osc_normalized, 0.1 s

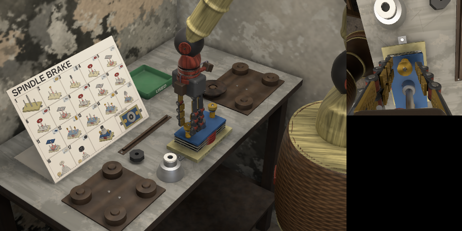R 475 -51 107, 0 0 -100, 86 -50 0, 44. Base. Camera 223 1225 1072, 19 -79 -58, -97 -22 -1

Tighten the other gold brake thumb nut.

[-0.002, 0.002, 0.002, -0.001, 0.001, 0.338, 0.73, 0.000, 0.000, 0.000]
